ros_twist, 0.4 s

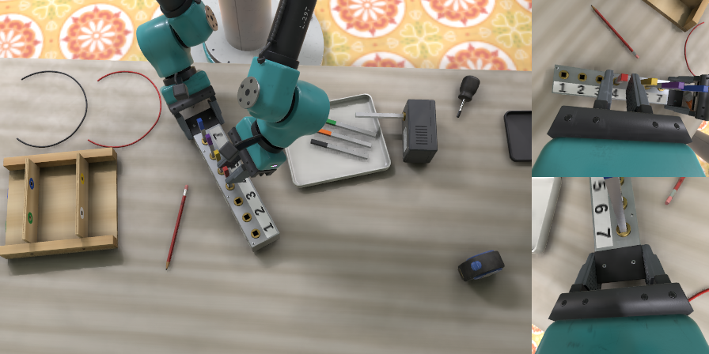R 672 -74 25, 73 34 -60, 42 -91 0, 60. L 806 -10 116, 29 -65 -70, -91 -41 1, 23. Camera 1185 68 1140, -33 -2 -94, 5 100 -3

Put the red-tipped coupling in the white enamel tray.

right_twist: {linear: {x: 0.000, y: 0.000, z: 0.000}, angular: {x: 0.00, y: 0.00, z: 0.00}}
right_gripper: {position: 0.050}
left_twist: {linear: {x: 0.000, y: 0.000, z: 0.000}, angular: {x: 0.00, y: 0.00, z: 0.00}}
left_gripper: {position: 0.000}
